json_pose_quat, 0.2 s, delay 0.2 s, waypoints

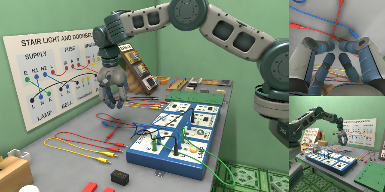R 630 -340 99, -4 -17 -98, 51 -85 13, 18, tips 0 -19 158, 19 0 158, 0 19 158, -19 0 158. Base. Camera 651 449 396, -16 -93 -33, -98 18 -5
{"arm": {"position": [0.630, -0.340, 0.099], "rotation": [0.079, 0.961, 0.263, -0.043], "gripper": 0.018, "thumb": [0.000, -0.019, 0.158], "index": [0.019, 0.000, 0.158], "middle": [0.000, 0.019, 0.158], "ring": [-0.019, 0.000, 0.158]}, "base": [0.000, 0.000, 0.000]}

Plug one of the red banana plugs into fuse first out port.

{"arm": {"position": [0.586, -0.320, 0.099], "rotation": [0.037, 0.979, -0.189, -0.059], "gripper": 0.019, "thumb": [0.000, -0.019, 0.157], "index": [0.018, 0.000, 0.158]}, "base": [0.000, 0.000, 0.001]}
